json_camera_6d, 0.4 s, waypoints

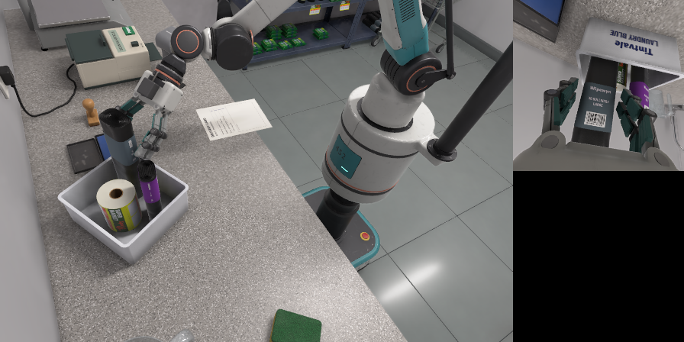R -285 -66 753, -51 86 3, 82 50 -29, 82. Camera 732, 12 -63 -77
{"arm": {"position": [-0.285, -0.066, 0.753], "rotation": [0.265, 0.125, 0.956, 0.817, 0.497, -0.292], "gripper": 0.082}}

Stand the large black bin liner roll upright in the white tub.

{"arm": {"position": [-0.250, -0.121, 0.754], "rotation": [0.264, 0.126, 0.956, 0.817, 0.498, -0.291], "gripper": 0.082}}
